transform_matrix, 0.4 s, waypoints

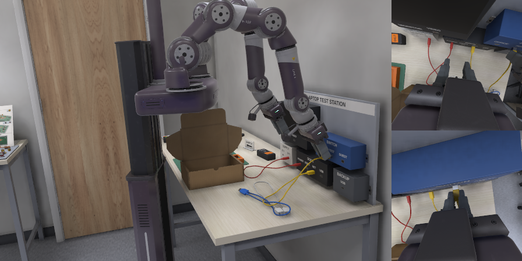R 515 -84 151, 44 16 -88, 34 -94 0, 14. L 397 69 204, 43 17 -89, 34 -94 -1, 34. Base. Camera 219 -1294 540, -12 97 -22, 99 11 -7
right matrix: 0.832 0.335 0.441 0.515 0.294 -0.942 0.162 -0.084 0.470 -0.005 -0.883 0.151; gripper: 0.014
left matrix: 0.835 0.341 0.431 0.397 0.298 -0.940 0.167 0.069 0.462 -0.011 -0.887 0.204; gripper: 0.034
base: 0.000 0.000 0.000

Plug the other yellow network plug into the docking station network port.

right matrix: 0.831 0.337 0.443 0.523 0.294 -0.941 0.165 -0.081 0.473 -0.007 -0.881 0.151; gripper: 0.000
left matrix: 0.836 0.341 0.430 0.397 0.298 -0.940 0.167 0.069 0.461 -0.011 -0.887 0.203
